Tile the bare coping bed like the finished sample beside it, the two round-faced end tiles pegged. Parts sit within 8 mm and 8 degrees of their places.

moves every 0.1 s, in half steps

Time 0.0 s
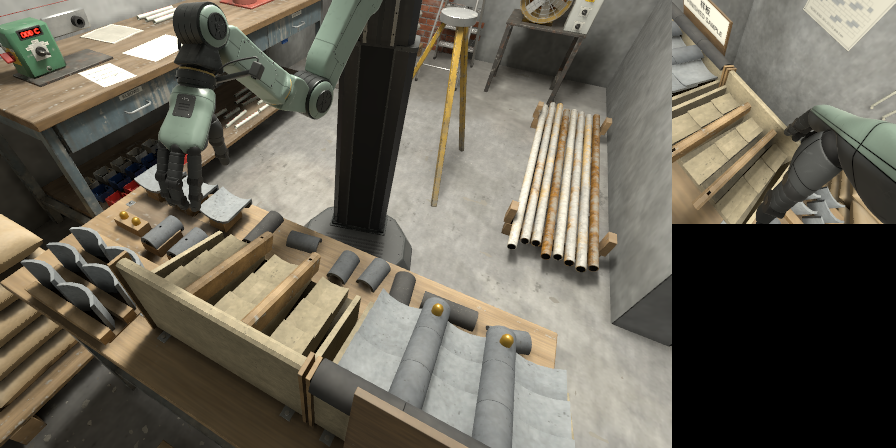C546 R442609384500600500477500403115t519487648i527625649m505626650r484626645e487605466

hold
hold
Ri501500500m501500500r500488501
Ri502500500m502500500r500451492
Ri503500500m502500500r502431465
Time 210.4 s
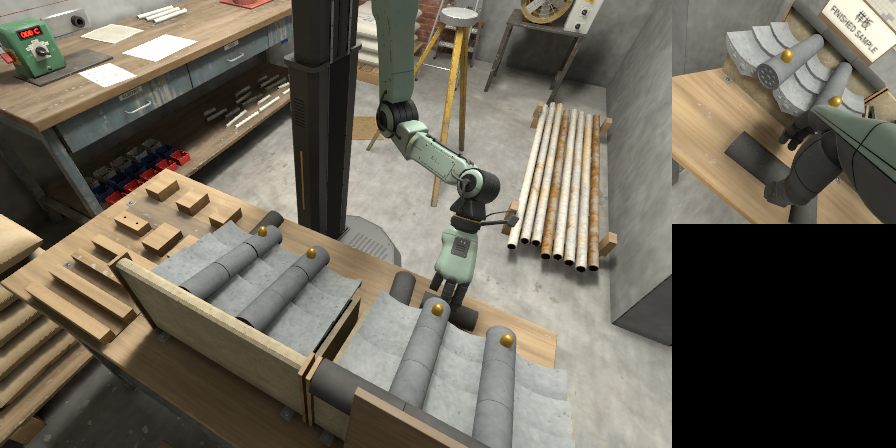C546 R575680367498600500461499408068t520512649i531600650m508600650r486548580e548626478

R533520461502516493500
R521510487500506497500
R509504499
hold
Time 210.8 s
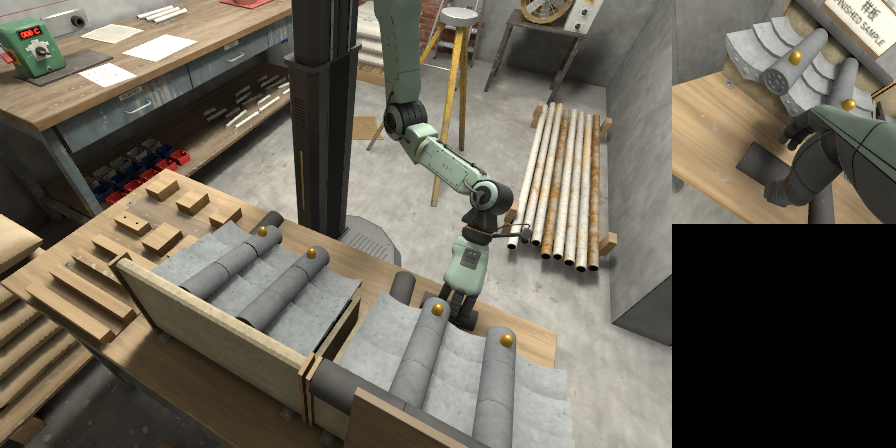C546 R579682364500600500457500410068t520512649i531600650m508600650r486548580e552623471

hold
R500500500
Rt500501500i500499500m500499500
R500508500t500504500i500496500m500496500
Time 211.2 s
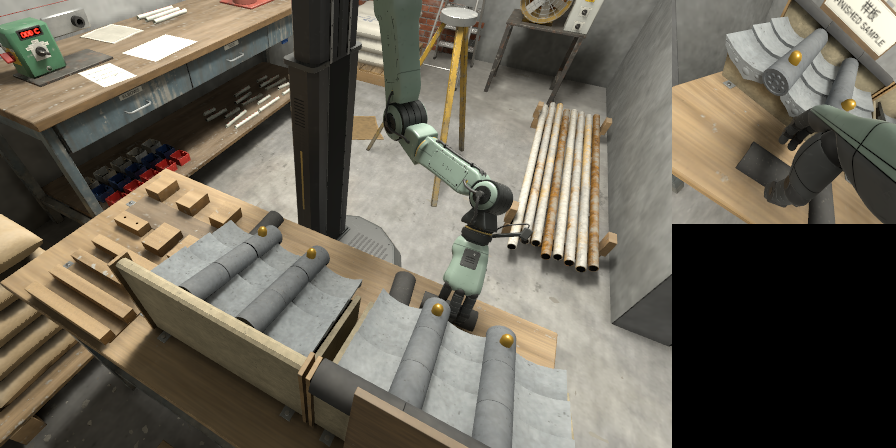C546 R579682364500600500457500410067t520513649i531599650m508599650r486548580e552623471

R500520500500502500500t500505500i500495500m500495500
R500530500t500505500i500495500m500495500
R500534500t500504500i500495500m500495500
R500530500t500504500i500495500m500495500
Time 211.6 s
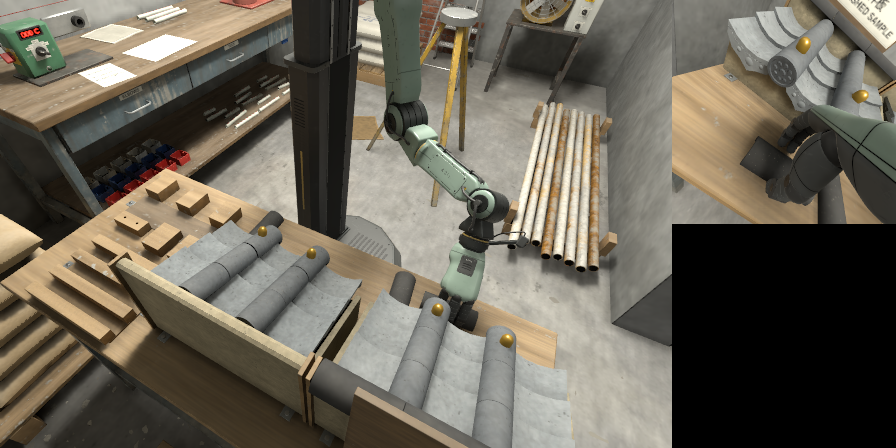C546 R579689364500600501456500410054t520519649i531592650m508592650r486548580e552623470

R500522500t499504500i500495500m500495500
R500512500t499504500i500494500m500495500
R500504500t500504500i500494500m500499500
Rt500502500i500499500m500499500
Rt501510499i499496499m500496499r500500498
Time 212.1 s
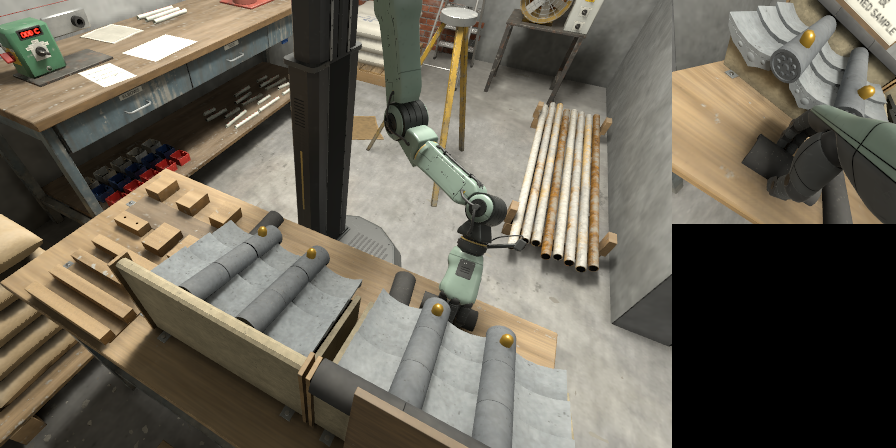C546 R579691363500600500456500410048t519521649i531588650m508589650r486548579e552623470

Rt501518497i499492498m500492498r500500496
Rt502521496i499490498m500490497
Rr500500496
R500496500t502521496i499488498m500489497r500500497
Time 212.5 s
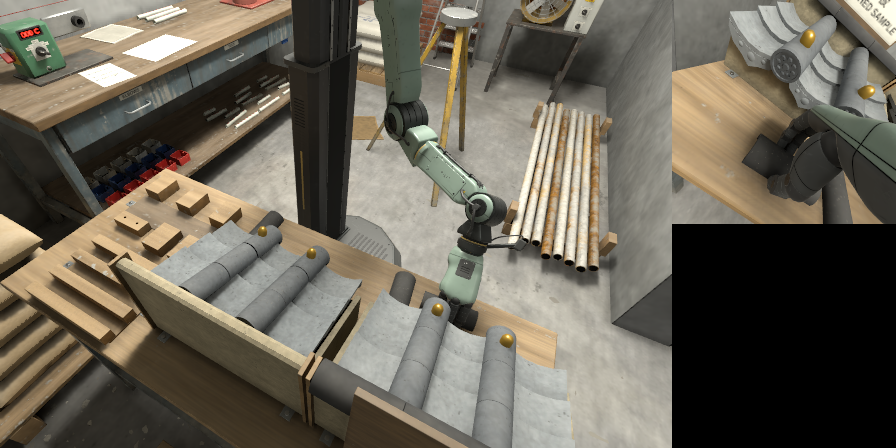C546 R579691363500600500456500410045t520523649i531588650m508588650r486548574e552623470

R500488500r500500497
R499468506r500501497
R499448516
R494430529r500501497
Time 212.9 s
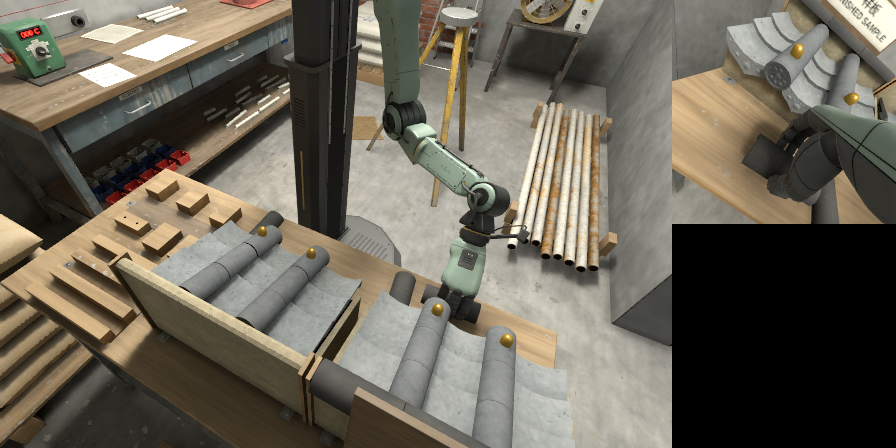C546 R579683366500600500456500410045t520523649i531587650m509587650r486549571e551624472

R485416541
R470412537500502500500t502522495r500501498
R454414526
R439422505r500502499
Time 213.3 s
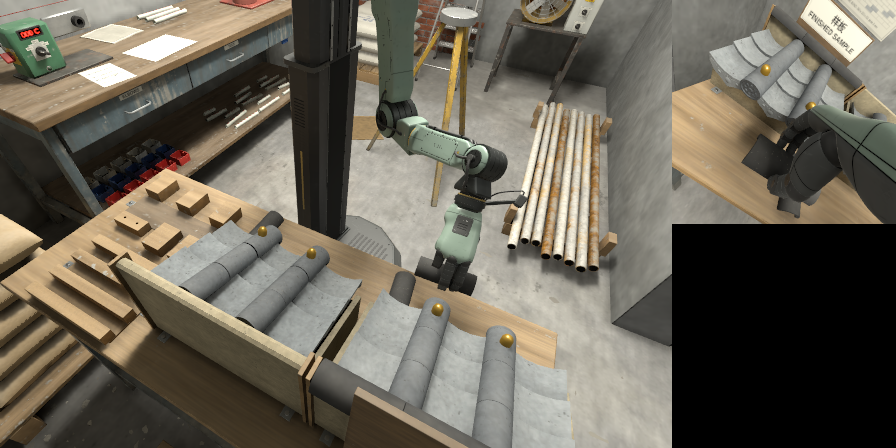C546 R571664373501600499455500411045t520523649i531587650m509587650r486550568e547626479

R427430484
R420440469503502500500
R418448459
R419452453
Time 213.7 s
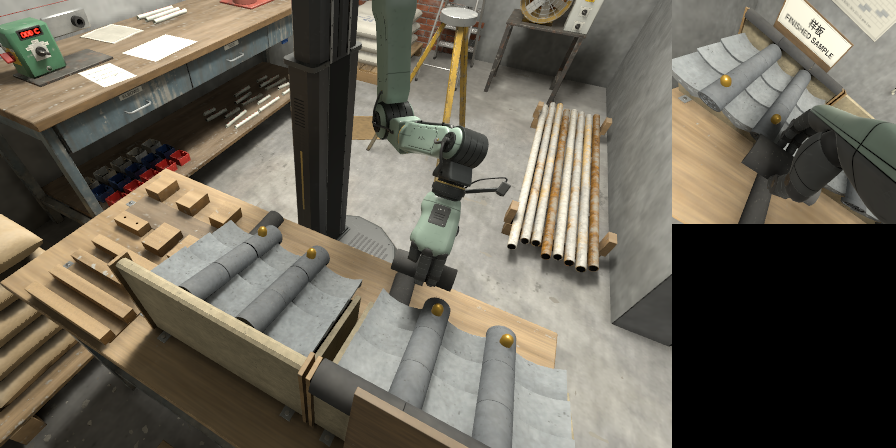C546 R556653367501600501455501411045t520523649i531587650m509587650r486552568e544625473

R419454450500502500500
R419456450
R421456449
R421458449
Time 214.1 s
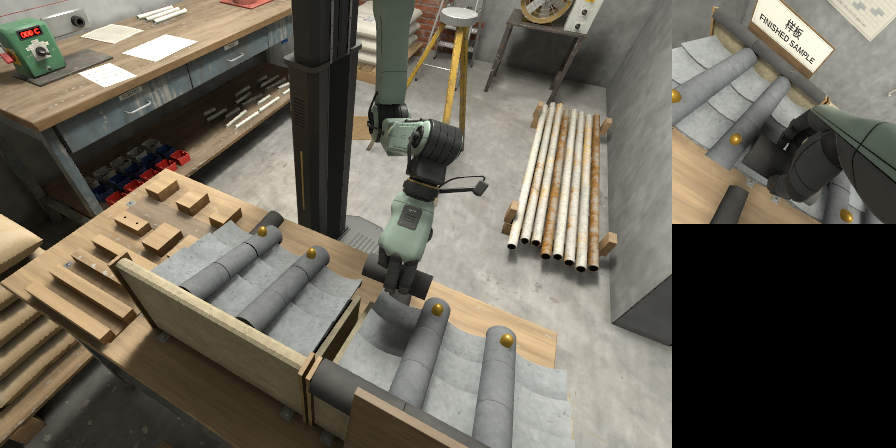C546 R536642354501600501454501411045t520523649i531587650m509587650r486552568e540621462

R419458447
R421458446
R421458446
R421462446498502501500
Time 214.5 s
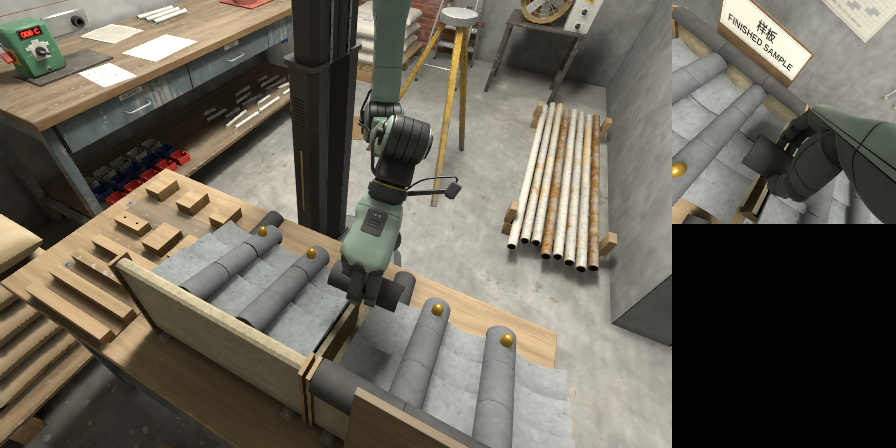C546 R518633342501600501454502411045t520523649i531587650m509587650r486552568e533614449

R420464445
R420468445
R419470443
R418476441
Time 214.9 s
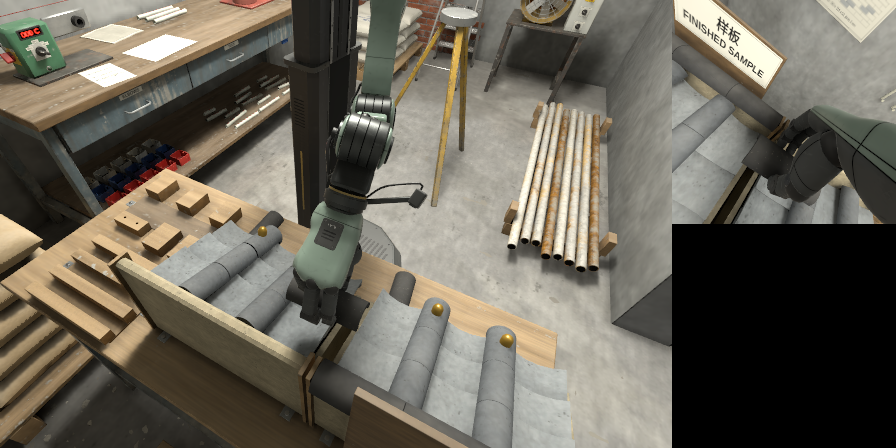C546 R500627329501600501453502412045t520523649i531587650m509587650r486552568e525604437

R419484440
R420490442497502502500
R423496445
R438500456
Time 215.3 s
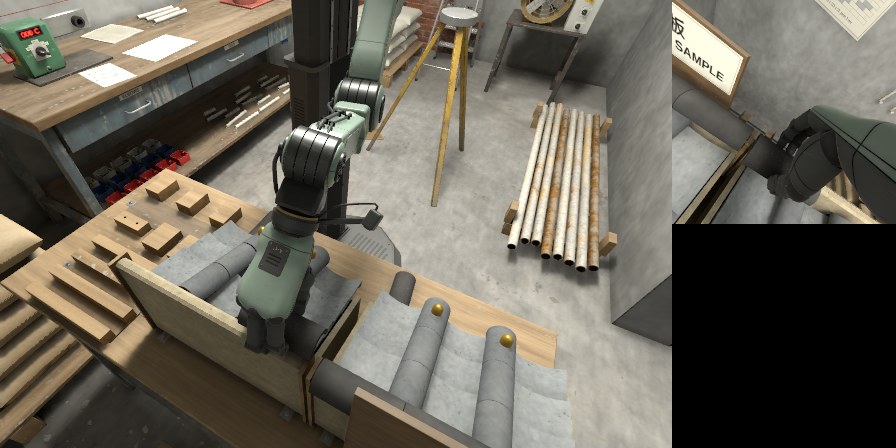C546 R483626316501600501453501412045t520523649i531587650m509587650r486552568e515590426

R456500470
R477500485
hold
hold
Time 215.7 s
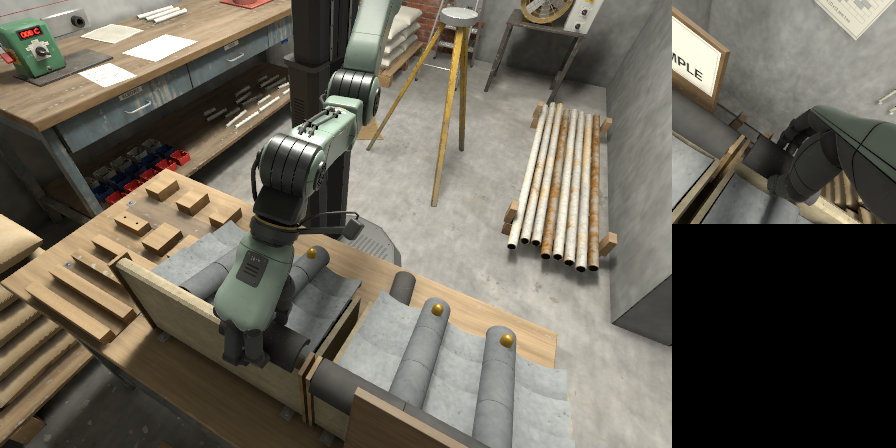C546 R478626313500600500453500412045t520523649i531587650m509587650r486552568e512585423

hold
hold
R500508500500502503500
R500516500
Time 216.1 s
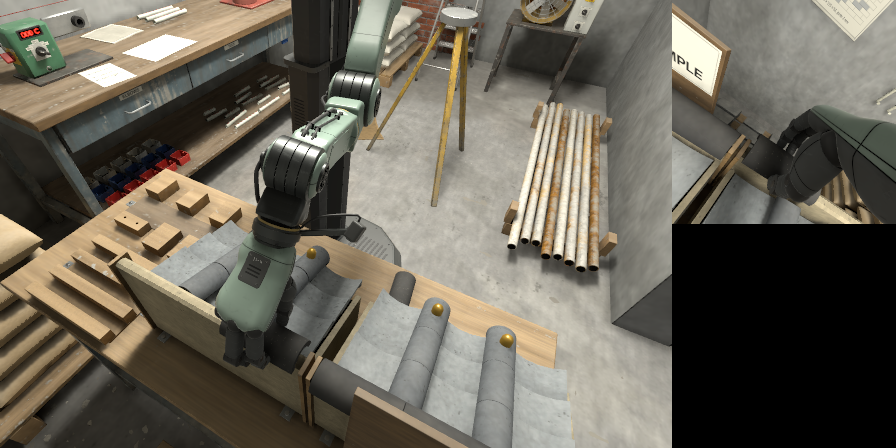C546 R478627313499600500452499412045t520523649i531587650m509587650r486552568e512585423

R501522502
R500524500
R500524500
R501522502
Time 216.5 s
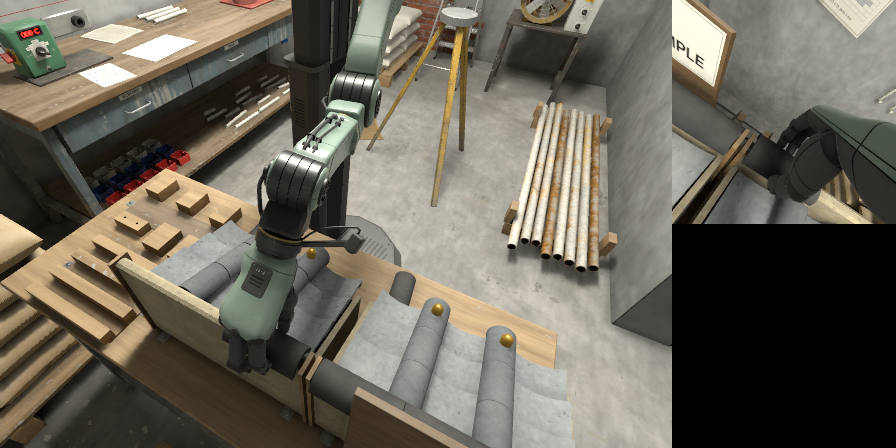C546 R478633313499600500452499412045t520523649i531587650m509587650r486552568e513586424

R504516499
R506508498
R505500496
hold
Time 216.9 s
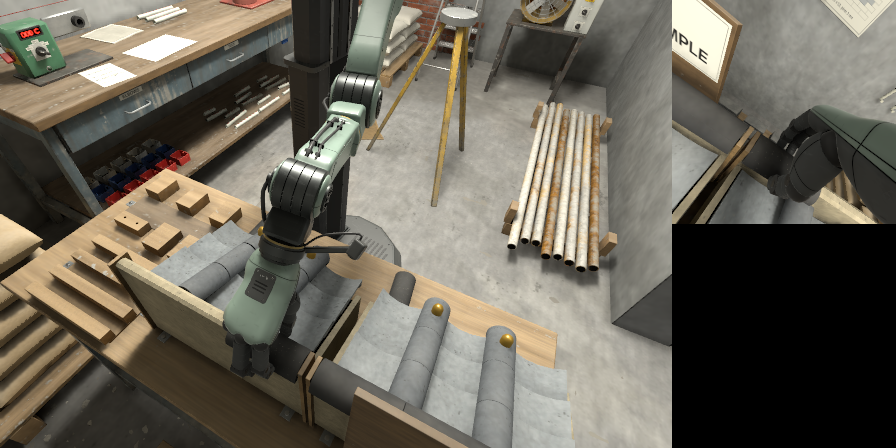C546 R479635313499600500452499412045t519523649i531587650m509587650r486552568e513587424

hold
hold
R501500502t501511498i499494499m499495499
R501502502t501500500i500499500m500499500
Rt500499500i500501500m500501500
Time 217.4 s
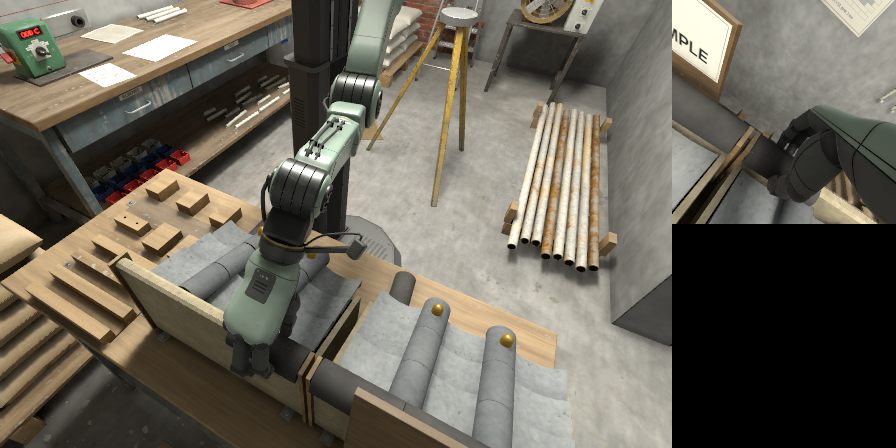C546 R479635313499600500452499412047t519522649i531588650m508588650r486552568e513587424

hold
Rt500501500i500501500m500501500
R500500500t500499500i500501500m500501500
Rt500496500i500505500m500505500r500500501
Rt500495500i500506500r500498505
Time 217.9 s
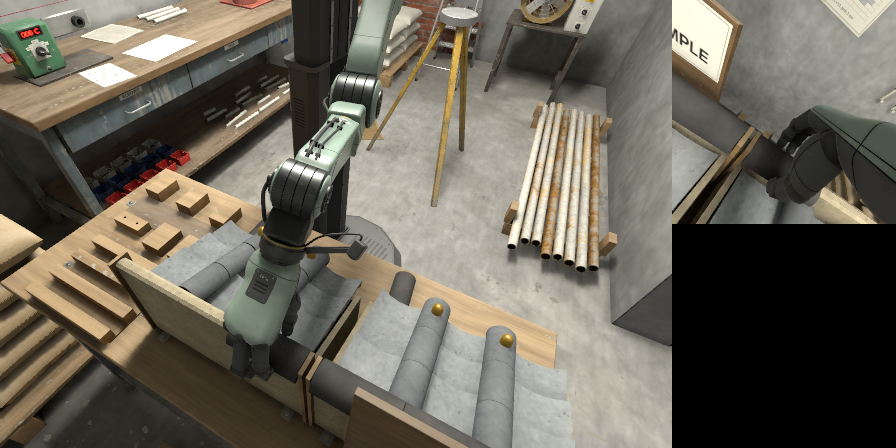C546 R479635313499600500452499412055t519518649i531592650m508592650r486552569e513587424

Rt500498500i500504500r500497508
Rt500502500i499500500m500500499r500498508
R500494500t500499500i500502500m500503500r500499506
R500486500t500495500i500506500m500506500
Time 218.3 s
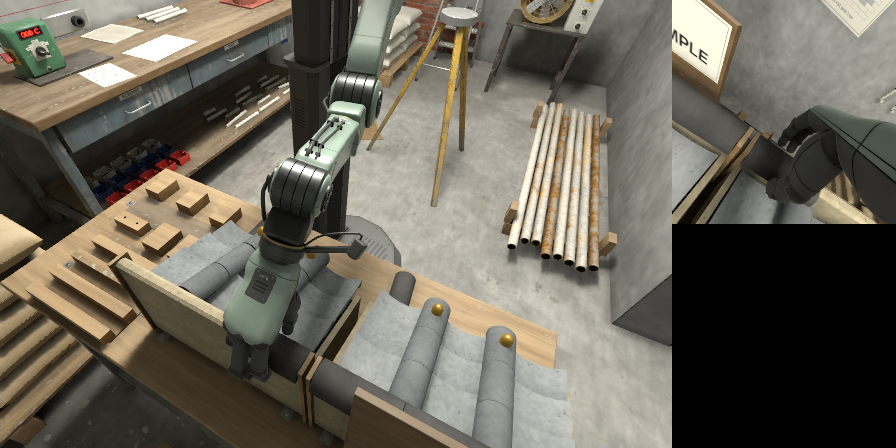C546 R479635313499600500452499412057t519518649i531594650m508594650r486549578e513587424

R501466502500494500500
R505444504500484500500r500500501
R517440517500476500500
R535454534500470500500
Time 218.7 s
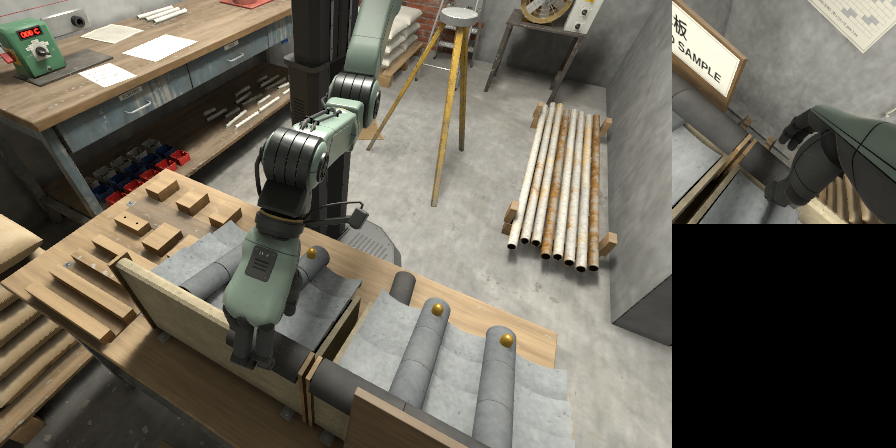C546 R481624314499600499462499408068t519513649i531600650m508599650r486549579e512587425

R548480549500466500500
R556506560502464499500
R560524568503464498500
R558532566502464499500
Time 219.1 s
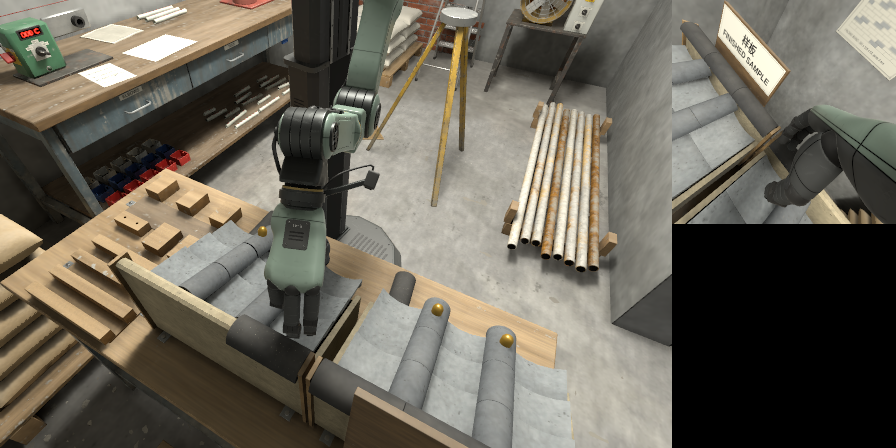C546 R494624328499600499490498400068t519512649i531600650m508599650r486549580e515599434

R556538566502462499500
R556542566503462498500
R554542564503462498500
R554544564502462499500
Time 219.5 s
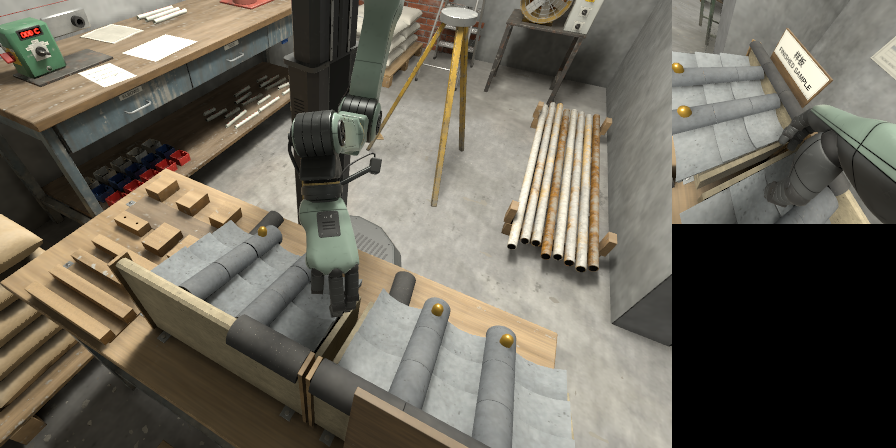C546 R504632341499600499516499401068t519512649i531600650m508599650r486549580e518610446

R554548564502462499500
R554550564503462498500
R556550563503462498500
R556554560502464499500
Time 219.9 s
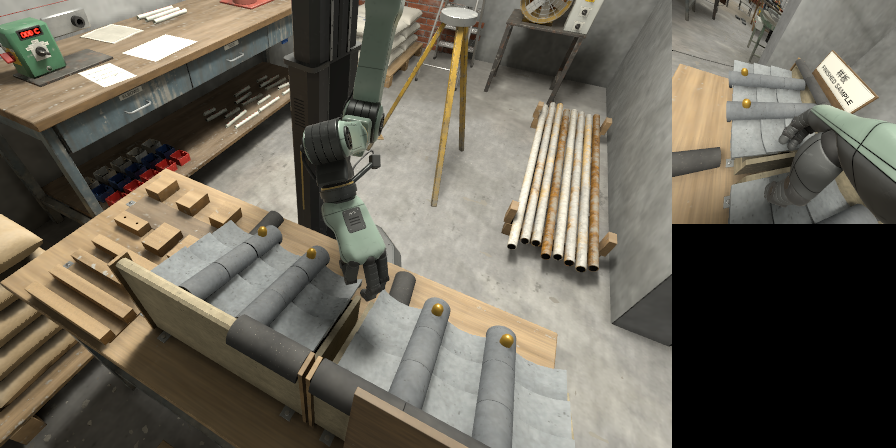C546 R517643356499600499546499411068t519512649i531600650m508599650r486549580e521617457

R557558558502464499500
R557558555502462499500
R560562548502462499500
R559566541502462499500
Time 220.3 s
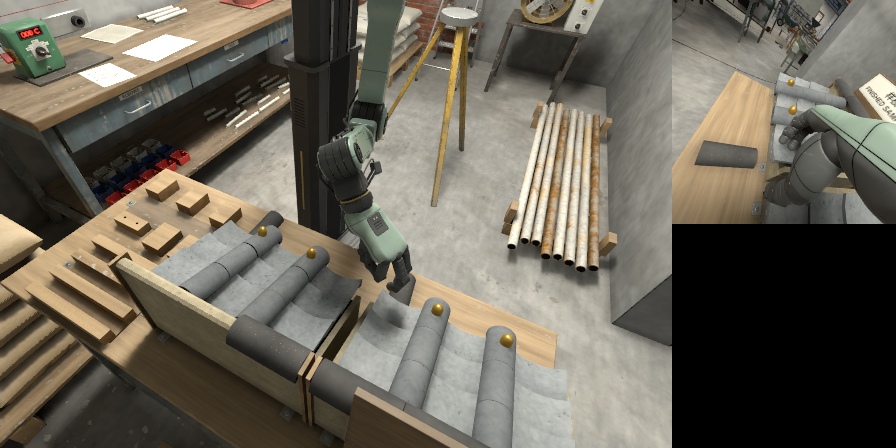C546 R530657368499600499570500428068t519512649i531600650m508599650r486549580e526622466

R558570532502464499500
R558572522502464499500
R553576515502464499500
R547576510502464499500
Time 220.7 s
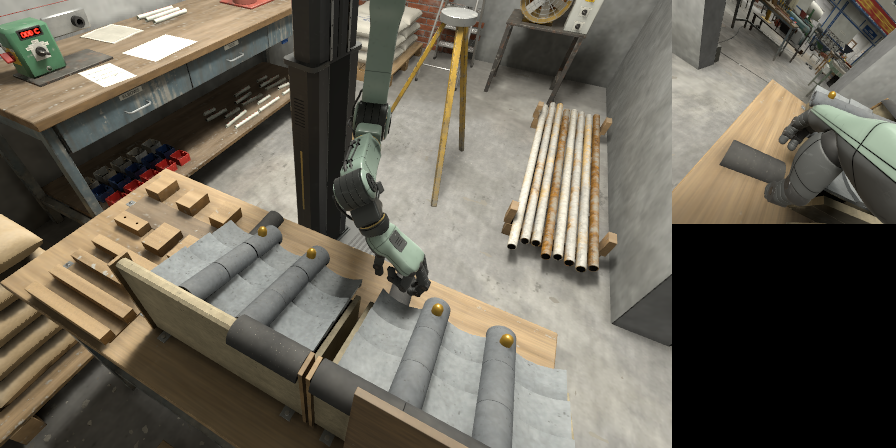C546 R543673373500600500587500450068t519512649i531600650m508599650r486549580e529623468

R537566510500470500500
R523548511500480500500
R512526506500488500500
R504508502
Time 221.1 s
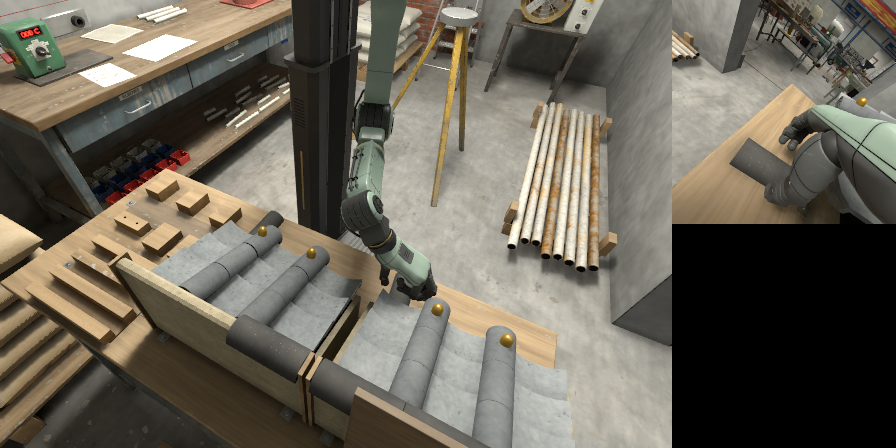C546 R547682374499600500593501463068t519512649i531600650m508599650r486549580e530622465

hold
hold
R500502500t500501500
R500512500t500505500i500497500m500496500
R501522502i500495500m500495500
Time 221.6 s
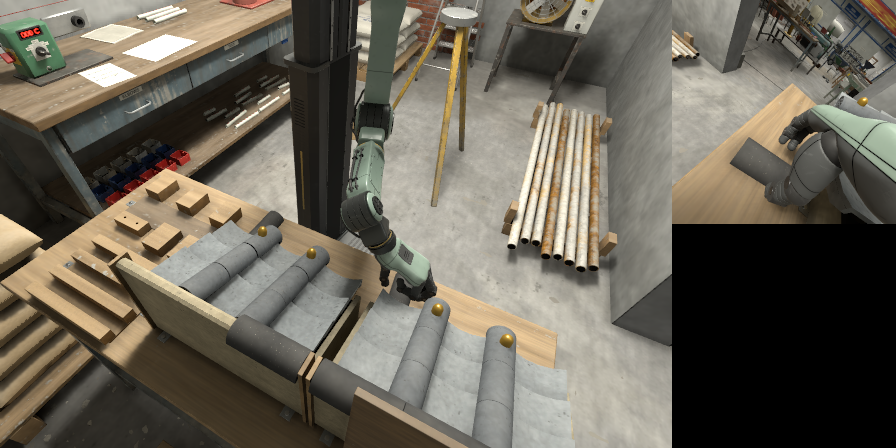C546 R547683374500600500593500463066t519514649i531599650m508598650r486549580e530622465

R501530502t500505500i500495500m500495500
R500534500t500504500i500495500m500495500
R500528500t500504500i500495500m500495500
R500520500t500504500i500494500m500495500
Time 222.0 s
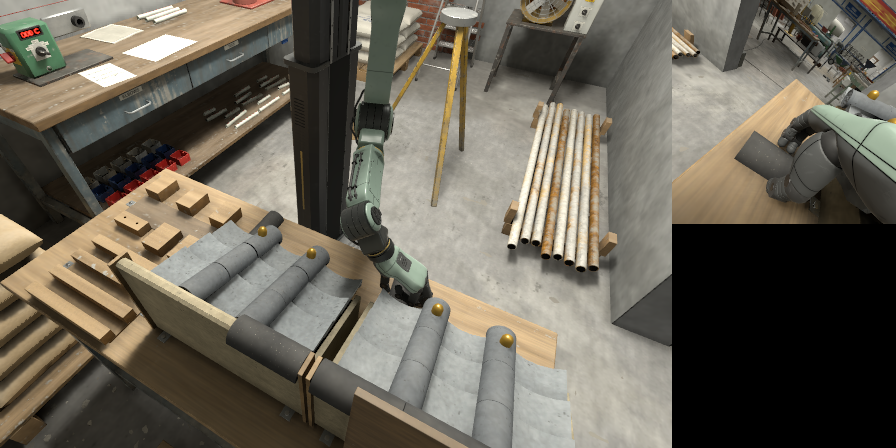C546 R547690374500600500593501463053t519520649i531592650m508591650r486549580e530622465

Rt500504500i500494500m500495500
Rt500504500i500499500m499500500
Rt500505499i499498499m500499499
Rt501512498i499494499m500495499r500500497
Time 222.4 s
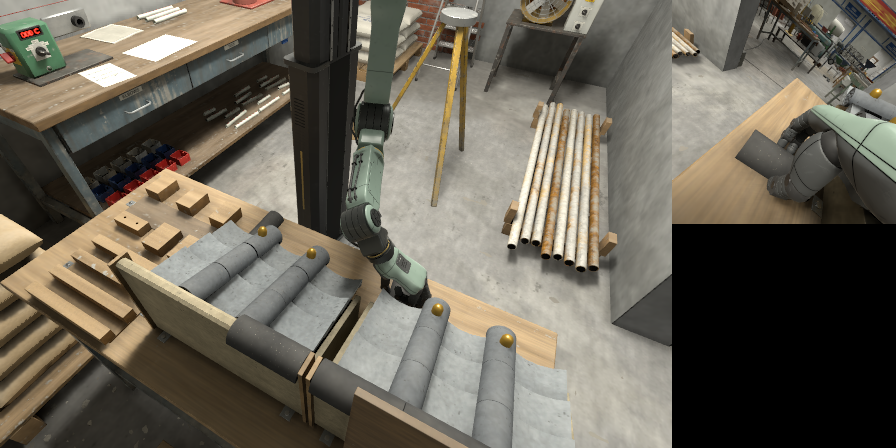C546 R547691374500600500593500463048t519522649i531589650m508590650r486549579e530622465

Rt502519496i499490498m500490497r500500496
Rt502520496i499489498
Rt501521496i499488498m500489497r500500497
R500492500r500500497
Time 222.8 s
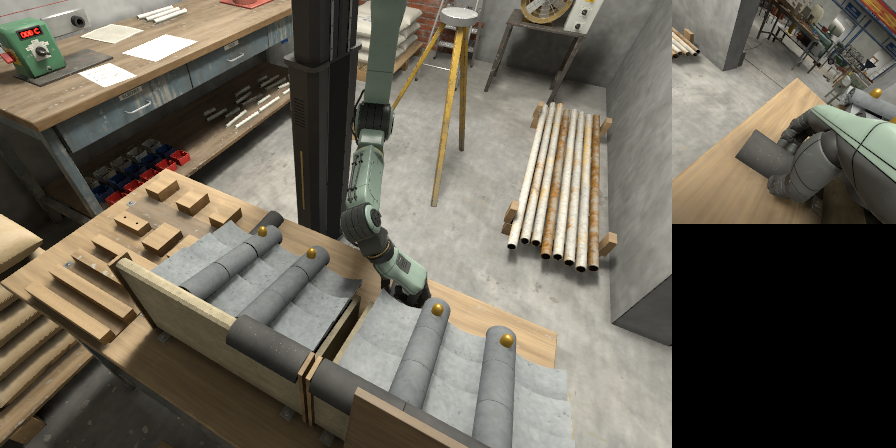C546 R547691374500600500593500463046t519523649i531588650m509588649r486549575e530622465

R500480500r500500497
R500454503499504498500i499489498r500501497
R499432508499512498500
R496416515500520500500t502521496r500501497
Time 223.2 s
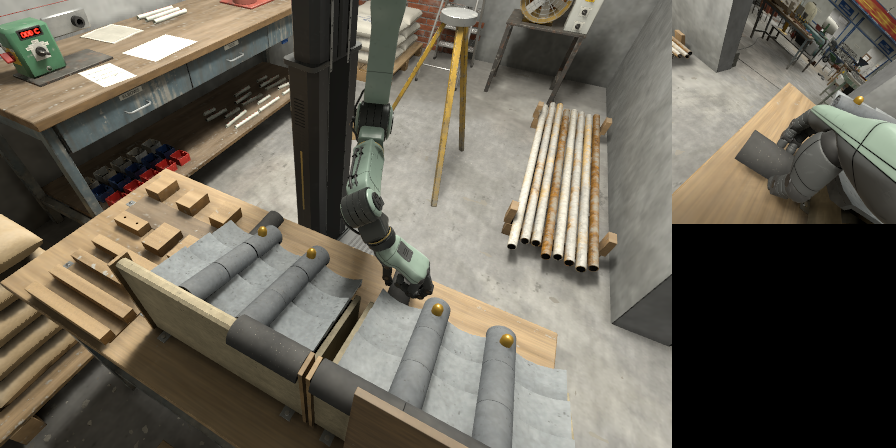C546 R547680375500600499590500457046t519523649i531588650m509588649r486550571e530623468

R494412522500526500500
R483408520500532500500r500501497
R467404516500536500500
R448410501499538498500
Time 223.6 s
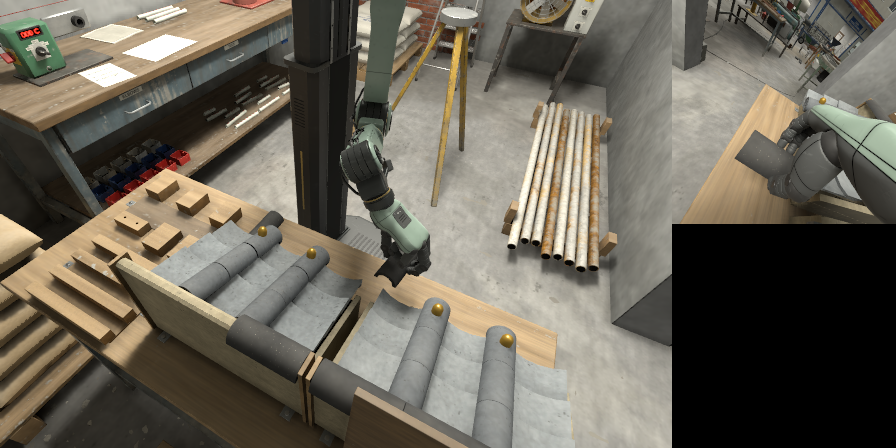C546 R542659379500600498577499436046t519523649i531588650m509588649r486551568e531626476

R430424479500536497500
R420438462502536499500
R414446454500538500500
R412454450500538500500
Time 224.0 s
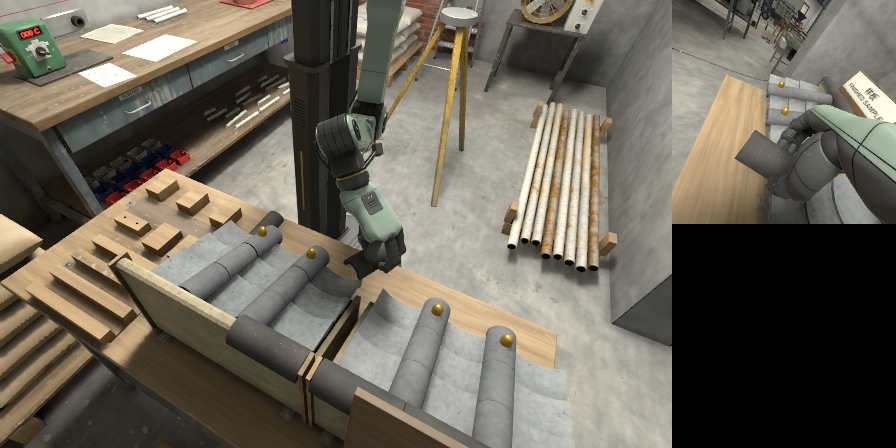C546 R524646371501600498555498417046t519523649i531588650m509588649r486551568e526624471

R412456450500536500500
R412456450498536501500
R411458449498538501500
R409460450500538500500
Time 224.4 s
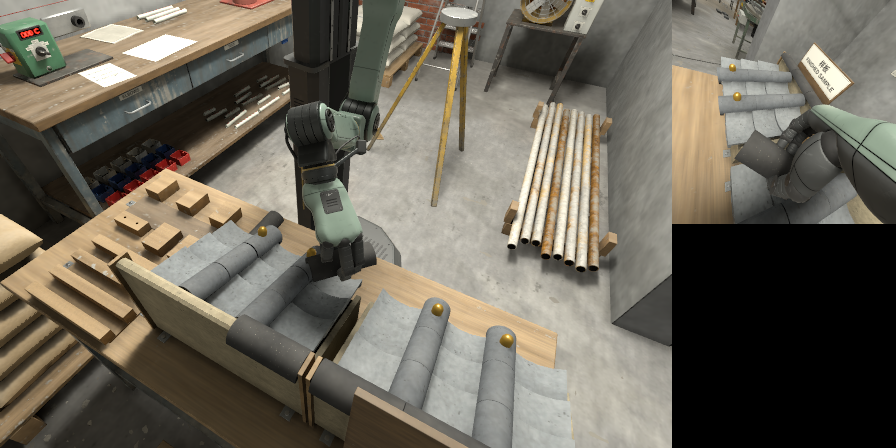C546 R504637360502600498530498405046t519523649i531588650m509588649r486551568e519619461

R407460451500538500500
R407462451501538502500
R407464451501538502500
R407468451501538502500
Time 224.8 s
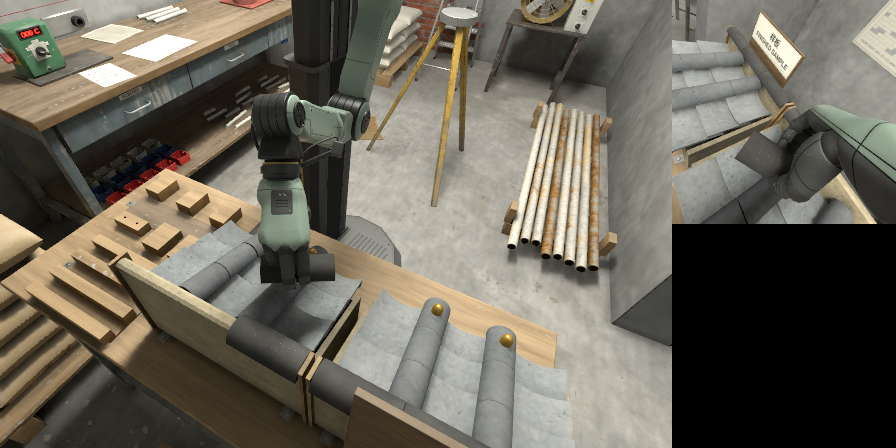C546 R483629349502600499501499400046t519523649i531588650m509588649r486551568e511611451

R405474451501538502500
R405480451500538503500
R403484452500538503500
R403490452500538503500
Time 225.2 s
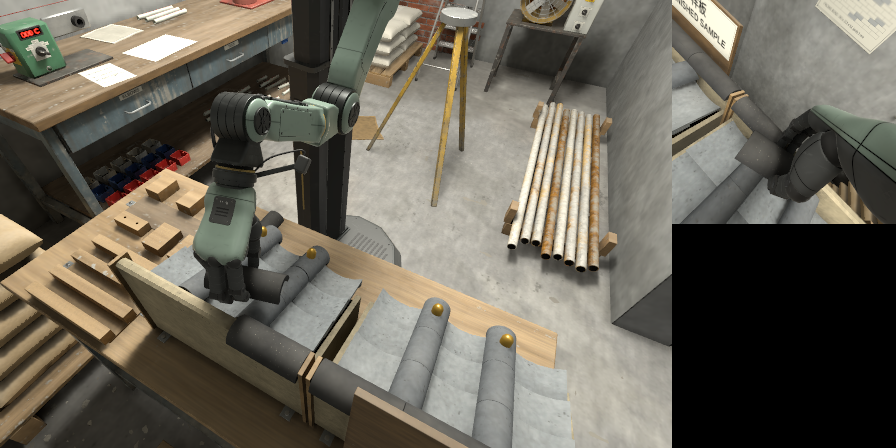C546 R462625338502600500472500404046t519523649i531588650m509588649r486551568e503601441

R404496454500536503500
R420502462500530503500
R444506474500520503500
R471506487498510504500
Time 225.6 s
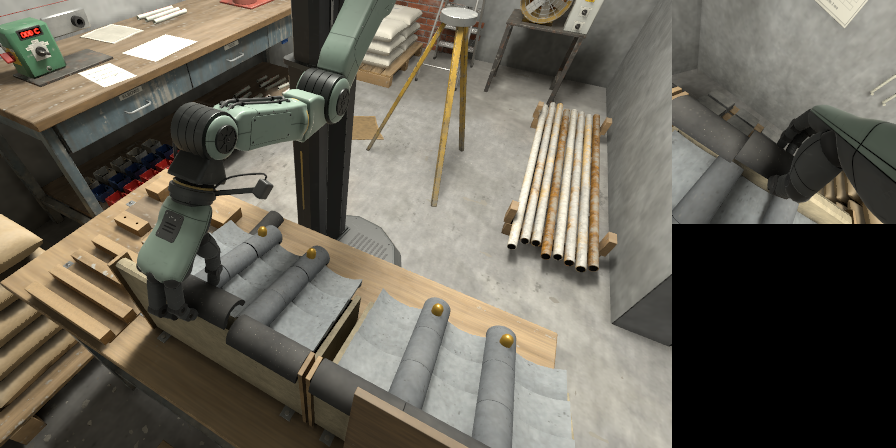C546 R446626331501600501454501411046t519523649i531588650m509588649r486551568e496589433

R492502496498504504500
hold
hold
hold
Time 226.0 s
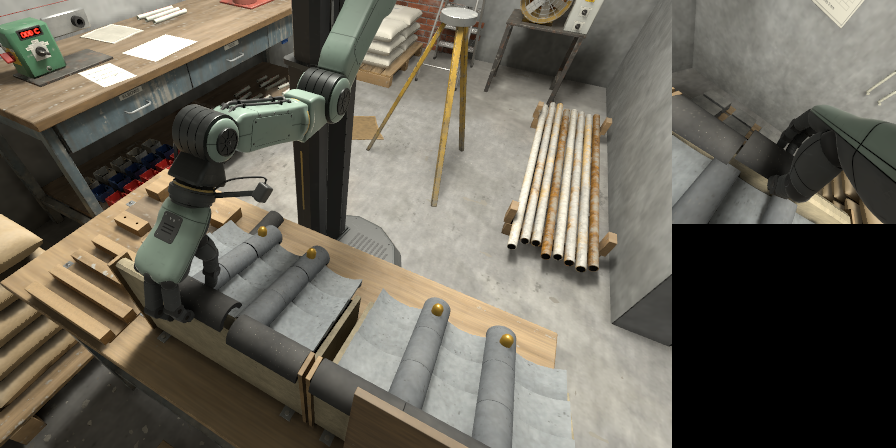C546 R446626330500600500453500412046t519523649i531588650m509588649r486551568e496589433

hold
R498506501499502498500
R497514502
R500522503502502499500
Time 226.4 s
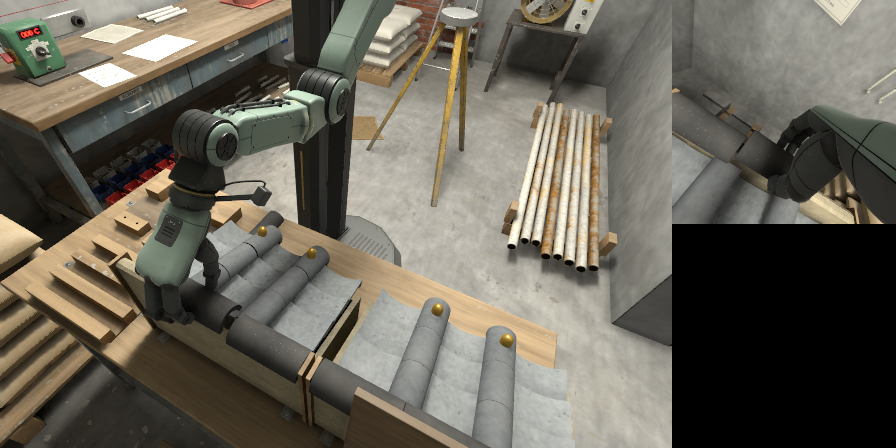C546 R445629331501600500452500412046t519523649i531588650m509588649r486551568e496590433

R500524500
R500526500
R501524502
R504514499
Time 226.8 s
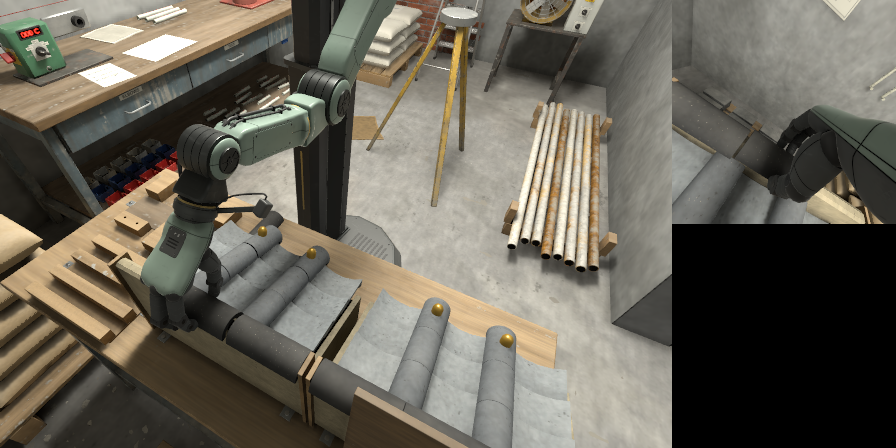C546 R446634331501600500451501413046t519523649i531588650m509588649r486551568e496590434

R508508497
hold
hold
hold
R501500502t501511498i500495499m499495499
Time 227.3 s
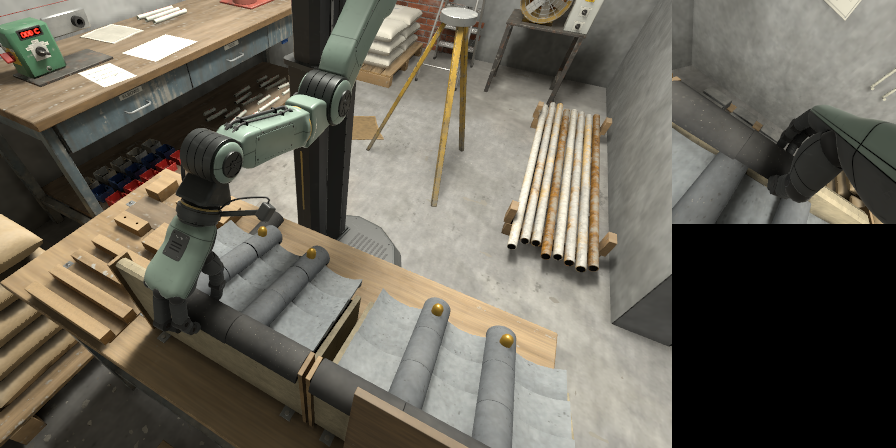C546 R446635330501600500452501413046t519523649i531588650m509588649r486551568e497590434

R501502502t499500500i500499500m500499500
Rt500499500i500501500m500501500
hold
Rt501500500i500501500m500501500
Ri500501500m500501500
Rt500496500i500505500m500505500r500500501
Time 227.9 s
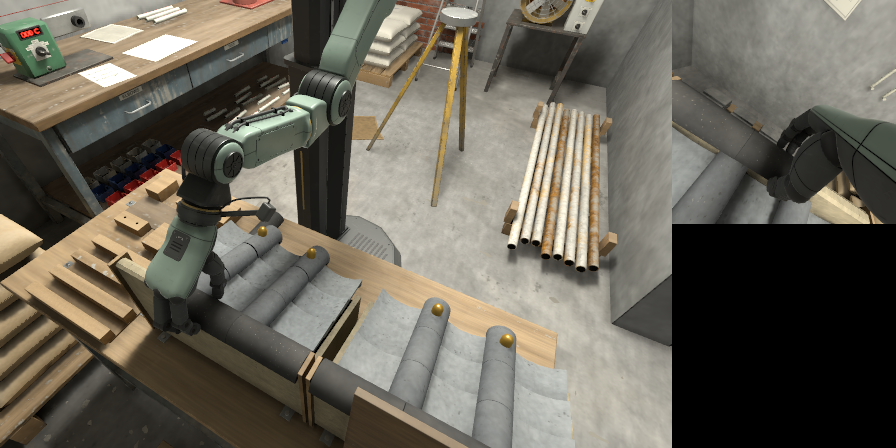C546 R446635330501600500452501413050t519520649i531589650m509590650r486551568e497591434

Rr500498506
Rr500499506
Rt500501500i499500500m499500500r500499507
R500494500t500498500i500503500m500503500r500499506
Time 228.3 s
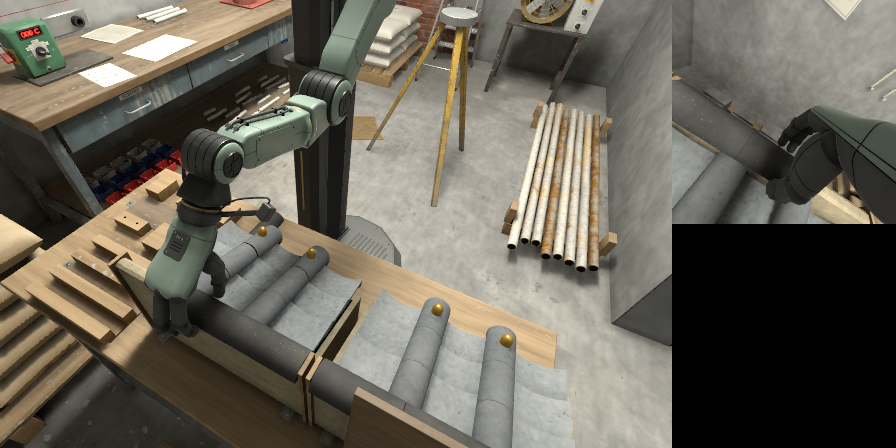C546 R447635330501600500452501413058t519517649i531594650m508594650r486549574e497591434

R500486500t500495500i500506500m500506500r500499505
R498468504499506498500m500505500
R497448510500514500500
R495446531500522500500
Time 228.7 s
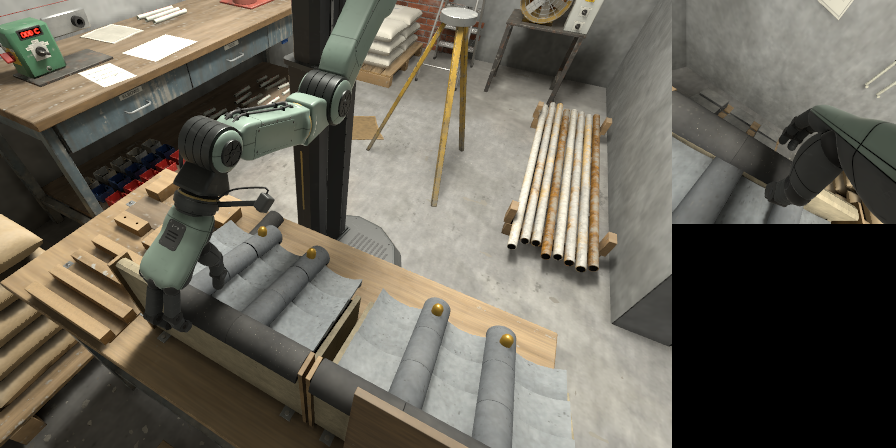C546 R446629331501600500447500415067t519513649i531599650m508599650r486548579e497590433

R498462561500528500500
R501488586500532500500
R506506600502534499500
R511522606502536499500
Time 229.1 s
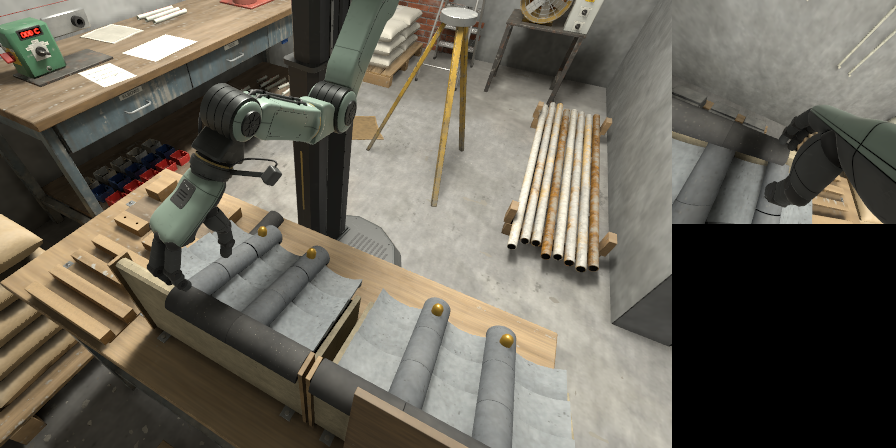C546 R446624348501600498429500430068t519512649i531600650m508600650r486548579e502602443

R513530607503538500500
R514534604504538499500
R514538601503538498500
R514542601502538499500
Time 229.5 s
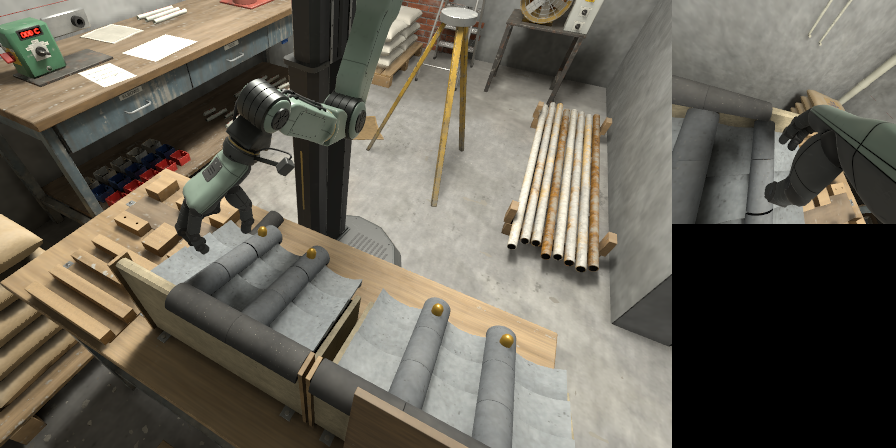C546 R449630368501600498414500450068t519512649i531600650m508600650r486548579e509614457

R513546599503538500500
R512550598504538499500
R511552596504538499500
R508556593503538500500
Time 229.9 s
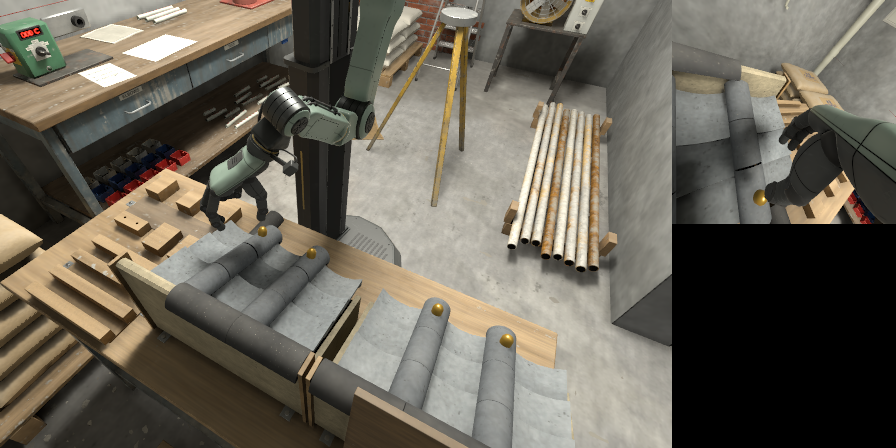C546 R451641392501600498402500480068t519512649i531600650m508600650r486548579e517623471

R507560591503538500500
R505566588503538500500
R502568585502538499500
R499572580502538499500
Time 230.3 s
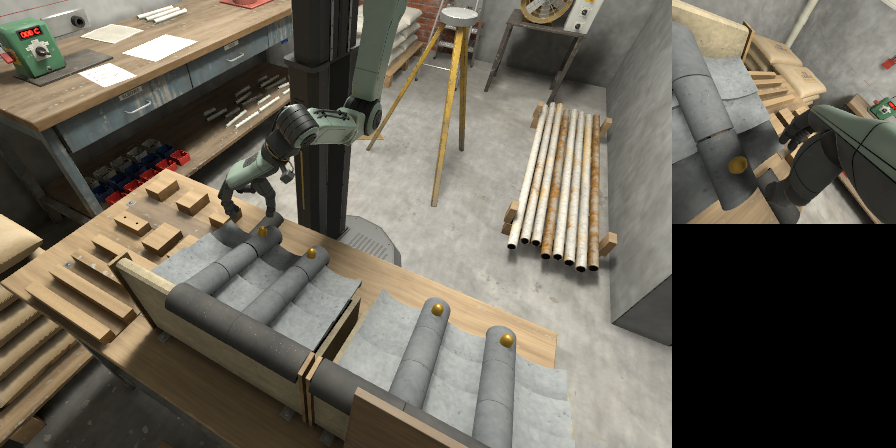C546 R452655411500600498400500509068t519512649i531600650m508600650r486548579e524628484

R498578576503538500500
R498582566503536500500
R498586556503536500500
R499576543503532500500
